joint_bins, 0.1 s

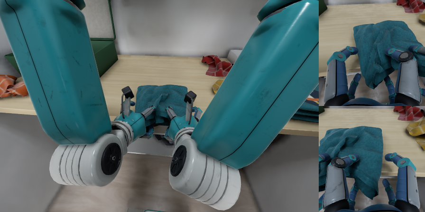R joints 87 -2 -132 102 -156 90 111, 407 -40 816, 87 2 -50, -34 -71 -61, 80, tips 0 -46 123, 47 0 123, 0 47 123, -47 0 123. L joints 92 1 -143 111 -164 88 120, 408 88 820, 86 -12 -49, 25 -75 61, 82, tips 0 47 123, 49 0 123, 0 -49 123, -49 0 123. Torso joints 493. Base. Head 5 42. Camera 160 7 1093, 74 7 -67, 9 -100 0

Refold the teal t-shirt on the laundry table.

128 128 128 128 128 128 128 136 128 129 128 126 128 128 128 125 128 130 128 128 128 128 128 128 128 128 128 140 128 128 128 125 128 128 128 131 128 131 128 128 128 128 128 128 128 128
